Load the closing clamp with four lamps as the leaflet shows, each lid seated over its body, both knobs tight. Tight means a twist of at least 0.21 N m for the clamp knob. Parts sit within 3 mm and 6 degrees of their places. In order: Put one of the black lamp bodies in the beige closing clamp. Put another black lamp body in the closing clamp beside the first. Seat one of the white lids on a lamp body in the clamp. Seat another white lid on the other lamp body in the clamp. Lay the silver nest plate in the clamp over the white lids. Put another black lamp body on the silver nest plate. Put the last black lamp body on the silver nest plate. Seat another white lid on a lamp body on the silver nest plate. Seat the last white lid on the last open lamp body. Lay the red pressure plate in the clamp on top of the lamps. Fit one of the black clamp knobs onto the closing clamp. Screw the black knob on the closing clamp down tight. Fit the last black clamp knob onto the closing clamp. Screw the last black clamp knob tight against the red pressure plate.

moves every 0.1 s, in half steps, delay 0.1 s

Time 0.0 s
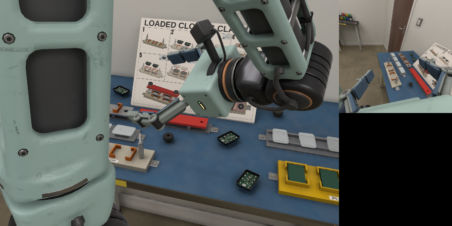C533 R489568377432537563548459577138e483480302

hold
B500501500
B500504500
B499509500
B499514500
B499518500
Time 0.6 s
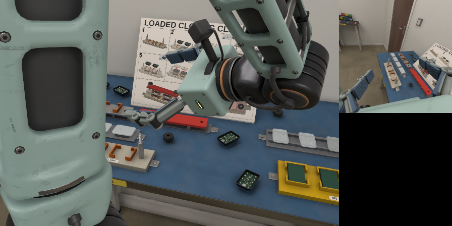C533 R487568378432537563548459577138e481480303

B499522500
B498525500
B498528500
B498531501
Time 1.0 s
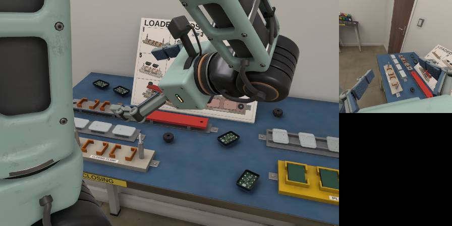C533 R479568384432537563548459577138e473480308

B498533501
B498535500
B498536500
B497537500
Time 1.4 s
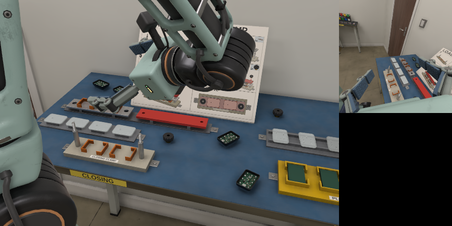C533 R467568391431537562548459577138e461480316

B497537500
B497537500
B498536501
B498534501
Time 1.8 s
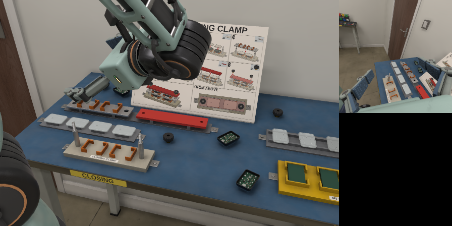C533 R453568400431538562548459577138e447480324

B498532500
B498530500
B498527500
B498524500
